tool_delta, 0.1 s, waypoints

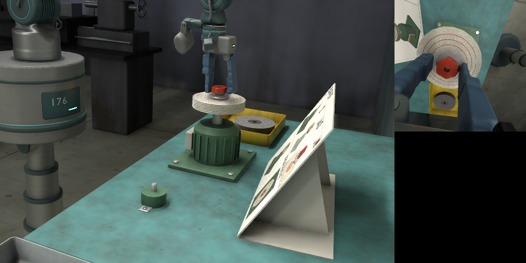R 54 269 1147, 1 100 -1, -87 1 50, 55. Camera 489, 2 33 94, 100 -5 0

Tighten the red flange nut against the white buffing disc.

R513496499500501437500
